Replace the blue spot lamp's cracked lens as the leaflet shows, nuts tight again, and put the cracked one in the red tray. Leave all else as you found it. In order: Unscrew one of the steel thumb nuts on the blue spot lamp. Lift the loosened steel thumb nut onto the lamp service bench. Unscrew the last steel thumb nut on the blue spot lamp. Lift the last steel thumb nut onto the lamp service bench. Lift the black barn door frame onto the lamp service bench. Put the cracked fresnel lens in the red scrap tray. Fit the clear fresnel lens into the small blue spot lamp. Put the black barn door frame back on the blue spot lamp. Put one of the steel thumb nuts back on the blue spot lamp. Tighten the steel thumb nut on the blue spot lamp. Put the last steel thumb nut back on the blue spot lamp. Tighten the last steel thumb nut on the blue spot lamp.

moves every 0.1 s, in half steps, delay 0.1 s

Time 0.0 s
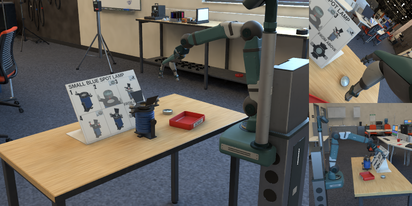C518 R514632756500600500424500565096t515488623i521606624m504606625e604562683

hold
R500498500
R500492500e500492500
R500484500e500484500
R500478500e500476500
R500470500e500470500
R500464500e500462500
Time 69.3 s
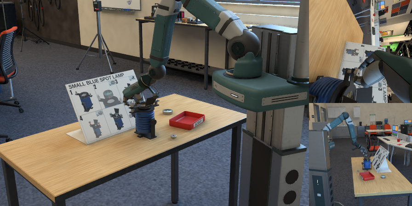C518 R469642679496581559400500492010t516529624i516565625m506543564e521513639

hold
Rt500510497i501487496m500501499
R503500497501500501500t500504499i500496499m500500501
Rt500499500i500501500m500499501
R500498503480516501500t500497500i501503500
R498496509456538501500t500497500i501503500
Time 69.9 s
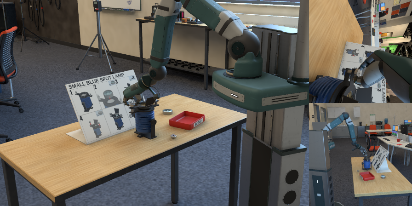C518 R469642679495580560400500492012t516528624i515566625m506544564e521513639

R498496511444556505500
R498496511441566511500
R499496510444574520500t500499500m500500504
R503496508449578526500t499498500i499501500m500500506
R506498508453578533500m500499507
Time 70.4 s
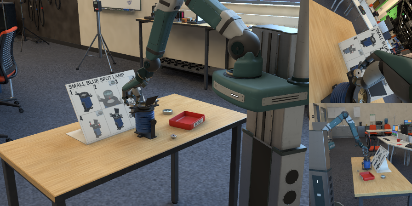C518 R469642680504599509413499549016t516525624i516569625m506543566e525510641

R507500507459578539500m500500506
R510502507464574546500m500500504
R513504504470568551500
R513506501477558552500m500501502
R510506501482546549500t500504500i500495500
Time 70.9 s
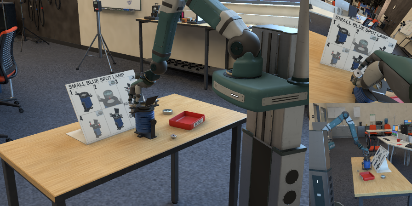C518 R469642680466593485458499591018t515524624i515570625m506543573e525512644

R506504500491524527500
R500502500497504506500i500495500
R500502500501496496500t500498500i500495500
R500500500501496493500t500504499i500494498m500500499
R500500500501494493500t501511497i502488496m500500497
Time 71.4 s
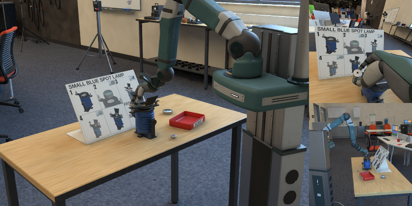C518 R470642680446583487477500597015t515525624i515566626m506544574e524515646

R499500499504492490500t501517496i502484494
R493496499510474474500t501513497i502487496m500500497
R490494499518454457500t500507499i501492498m500500497
R489494498529436448500t500505499i501493498m500500497
R488494495534424447500t501507499i502491498m500500497
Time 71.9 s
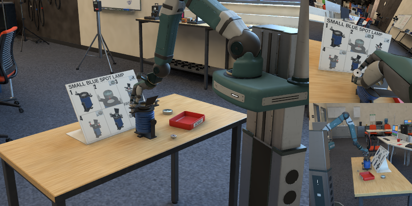C518 R470642680471595486453499588012t515527624i515565625m507544570e525511644

R488496492543416453500t501509498i502489497m500500497
R491498489551410459500t501510497i502487496m500500497
R495498485558412469500t501512497i502486496m500500497
R499502483561416477500t501513496i502484495m500500497
R504504484564428486500m500500497
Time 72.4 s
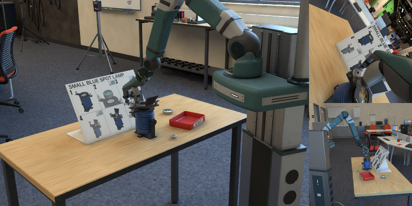C518 R469642680506598520406499535011t515528624i515565625m507544566e524510640

R505504486561442493500m500501498
R504502490537466498500
R504500496514488499500
hold
hold
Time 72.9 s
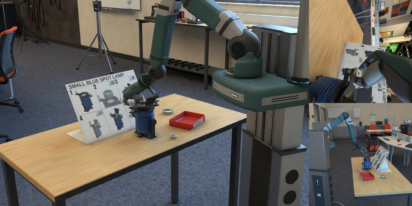C518 R469642679496581559400501492011t514529623i515564625m507545563e521512639

R504486496497502500500t503512497i502486496
R505474494496504502500
R511472491489510503500t503510498i502489497
R515480489483516504500t501505499i501494499m500500499
R522492485478520504500t501504499i501496499m499500500
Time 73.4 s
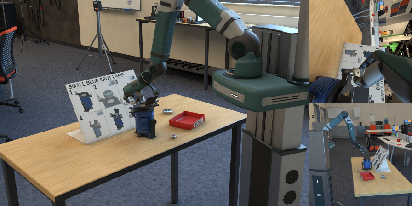C518 R470637677497584555400499497011t516528624i515563625m507545563e524507637

R527504479473524503500t500504499m500500501
R534526472473526503500
R538546470475526504500m500500502
R541570467476522502500
R541584467480520501500
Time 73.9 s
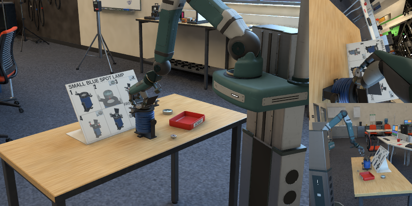C518 R479644670504594533402497520012t516528624i516564625m507545564e523510639

R542592468486516501500
R540594471489512501500
R536594473492510500500
R531590475493508502500
R523574481
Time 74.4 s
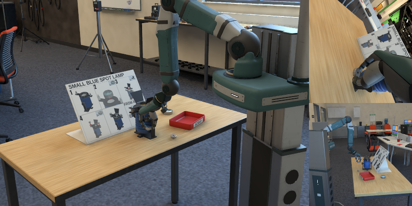C518 R489667662507597521405500531012t516528624i516564625m506545565e515527645

R516556488497502500500
R508544494
R503536497t500503499i500496499
R500522500t500501500i500499500
R500508500t500499500i500501500
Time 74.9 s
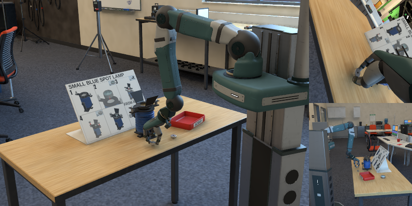C518 R493683659507598519406501534012t516528624i515564625m506545565e510543648

Rt500497500i500504500
R500496500t500494500i500506500
R500484500t500493500i500509500m500500502
R500470500m500499507
R500464500m500499508
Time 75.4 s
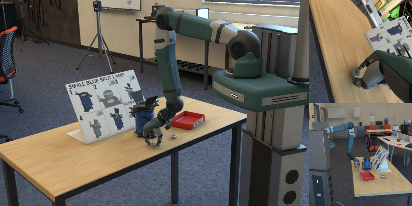C518 R493682659507598519406500534019t516523624i516569625m506545565e510542648

R500468500
R500480500m500500503
Rt499499501m500500502
hold
hold
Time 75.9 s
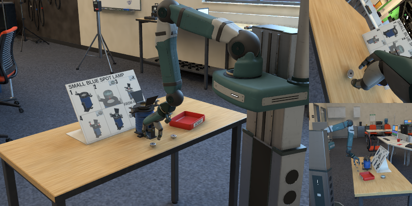C518 R493676659507598519406500533025t515519624i516574625m506544574e512535647

Rt500499500i500502501m500500501
Rt500493501i500510502m499501512
Rt500482501i502520502m498514535
Rt500473499i503524499m498536547
Rt500475497i504521497m499558538
Ri504513497m500545518
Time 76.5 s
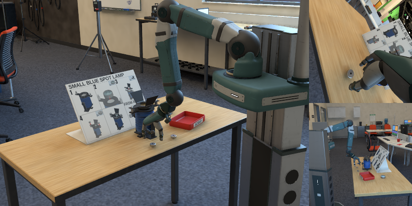C518 R493676659507598519406500534066t515499625i518596626m504564616e512535647

Rm500531503
Rm500513500
Rm500507500
hold
hold
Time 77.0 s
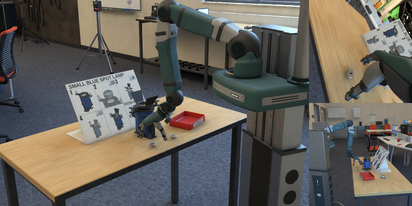C518 R493676659507598519406500534096t515488623i521605624m504606626e512535647

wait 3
R506480503503506508500t500515502i500488501m500492500
R513458506506510517500t500518502i500484501m500488500
R517442511508514524500t500517502m500489500
R520432513508516529500t500512500i500489500m500489500
R520426513510518531500t500512500i500488500m500488500
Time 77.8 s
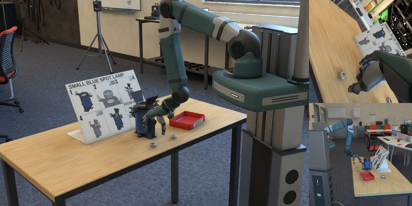C518 R495664661493597524411483542070t515506625i521589625m504593626e515530648

R521426516511516532500t500512500i500488500m500488500
R521428516511516532500t500511500i500488500m500488500
R519428518510516534500t500509500i500488500m500488500
R516428520510516534500t500509500i500488500m500488500
R512430522511514535500t500509500i500495500m500487500
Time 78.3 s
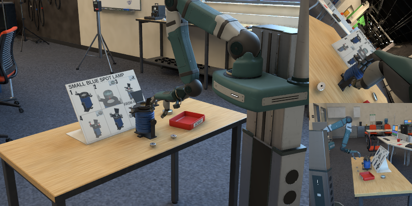C518 R499646665472590534425457551039t515520625i521572626m504576626e520525650

R508436527513514533500t500503500i500495500m500494500
R501444531513512533500t500504500m500494500
R488462540511510532500t501503499i500496499m500499499
R477486549510508528500t501508498i500494499m500497499
R472512545508506518500t500503499i500498499
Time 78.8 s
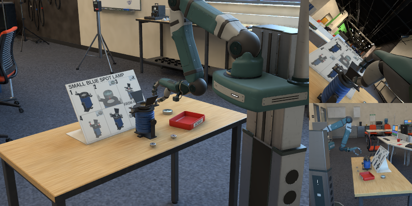C518 R498631674452574547447433552022t515528624i521564625m504566625e523525654

R475532537505502510500t500507498i500496499m500497499
R480542528502502504500t500497501i500503501m500501501
R484542521t500502500i500499500m499500500
R491526510t500496502i500503501m500501501
R497508503t500498501
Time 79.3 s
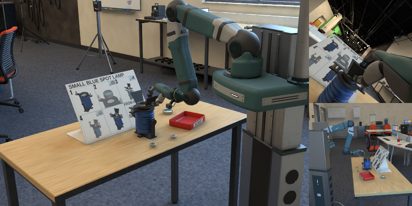C518 R491640683448569550453428551017t515532624i521562625m504565625e521538659

R500500500
Rt500505500i500496500m500495500
Rt500506500
Ri500495500m500494500
Rt500505500i500495500m500495500
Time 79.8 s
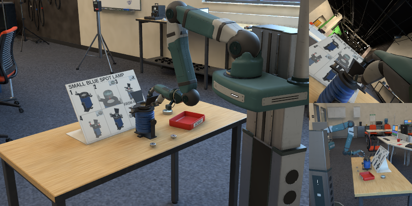C518 R491640683448569550453428551012t515534625i521560625m504561625e521538659

Rt500505500i500495500m500495500
Rt500505500i500495500m500494500
Rt500505500i500495500m500494500
Ri500499500m500497500
Rt500505497i500497498m500499498
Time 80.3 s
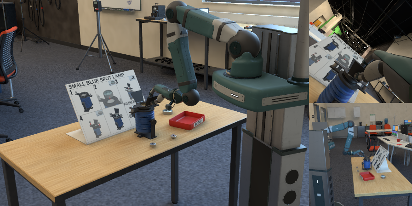C518 R491640683448569550453428551000t515539625i521555626m504554626e521537659

Rt501511495i500494497m500497497
Rt501514494i499491496m500496497
hold
Rt501512496
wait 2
R500482500
